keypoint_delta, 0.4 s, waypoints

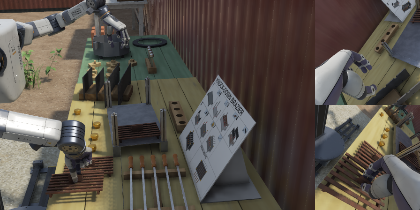R -267 669 1000, 0 100 0, -13 0 99, 3, tips 16 37 124, 23 55 125, 7 55 126, -10 40 61, -21 40 55. L -194 439 1745, 0 100 0, -95 0 31, 37, tips 15 -21 125, 24 -73 126, 7 -73 125, -10 -40 66, -21 -40 59. Base. Camera 732, -1 39 92, 100 2 0

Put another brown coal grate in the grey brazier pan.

R504409514500500504501500495t502521491i498490495m499488494r500501496l500501497 L499500501501500499501500499t500500500i500499500m500499500r500500500l500500500 B500500500
